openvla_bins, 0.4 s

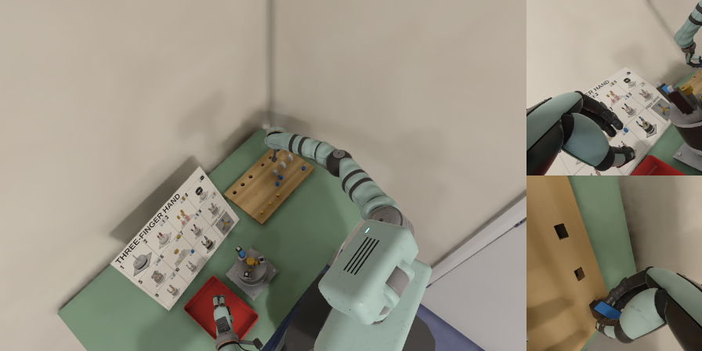R 63 -127 1542, 51 24 83, -73 -38 56, 15, tips 13 26 104, 19 54 105, 5 51 105. L -119 396 1083, -5 -10 99, 44 89 12, 24, tips 13 -21 104, 18 -58 105, 4 -58 105. Base. Camera 2086, -1 -53 -85

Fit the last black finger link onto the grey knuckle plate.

128 126 126 128 128 128 1 128 128 128 128 128 128 128 127 128 128 128 128 128 128 128 76 128 128 128 128 128 128 128 128 128 128 128 128
